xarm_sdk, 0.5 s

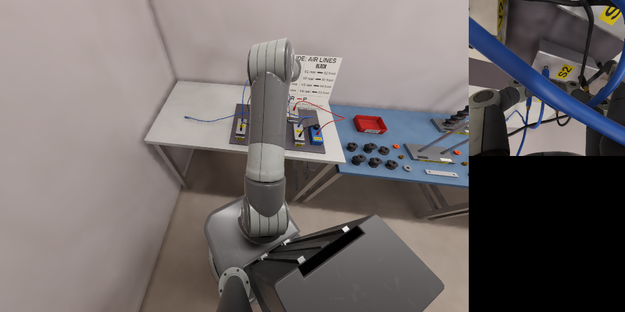R 530 -313 904, 4 37 -93, -97 25 6, 4, tips 0 -17 160, 30 95 176, 0 11 161, -30 97 175. Base. Head -27 57. Camera 2 125 1545, 48 -25 -84, -45 -89 0
arm.set_servo_cartesian([529.8, -312.9, 904.1, 176.5, 21.4, -105.9])
arm.set_gripper_position(23)
arm.move_thumb(0.0, -16.9, 159.7)
arm.move_index(30.3, 94.5, 176.0)
arm.move_middle(0.0, 10.5, 161.4)
arm.move_ring(-30.3, 96.8, 174.7)
base.move(0.0, 0.0, 0.0)
head.move(-26.9, 57.1)

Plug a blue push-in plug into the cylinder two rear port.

arm.set_servo_cartesian([525.5, -319.6, 900.4, 178.9, 10.4, -104.8])
arm.set_gripper_position(2)
arm.move_thumb(0.0, 3.2, 145.5)
arm.move_index(30.3, 94.8, 175.8)
arm.move_middle(0.0, -19.2, 138.5)
arm.move_ring(-30.3, 93.6, 176.7)
base.move(-0.1, 0.0, 0.0)
